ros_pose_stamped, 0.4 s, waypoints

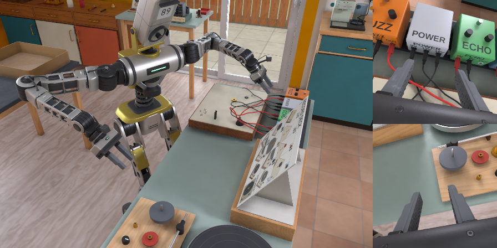R 400 -331 180, 66 39 -64, 50 -86 0, 41. L 310 546 154, 57 35 -74, 52 -85 0, 64. Base. Camera 1224 -653 948, -66 48 -58, 59 81 -1
right_pose: {position: {x: 0.4003, y: -0.3314, z: 0.1797}, orientation: {x: -0.874, y: -0.235, z: -0.410, w: 0.111}}
right_gripper: {position: 0.0411}
left_pose: {position: {x: 0.3099, y: 0.5460, z: 0.1541}, orientation: {x: -0.899, y: -0.252, z: -0.344, w: 0.099}}
left_gripper: {position: 0.0640}
base: {forward: 0.0000, left: 0.0000, turn_left: 0.000}

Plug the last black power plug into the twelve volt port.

left_pose: {position: {x: 0.2802, y: 0.5052, z: 0.1826}, orientation: {x: -0.891, y: -0.251, z: -0.364, w: 0.101}}
left_gripper: {position: 0.0722}
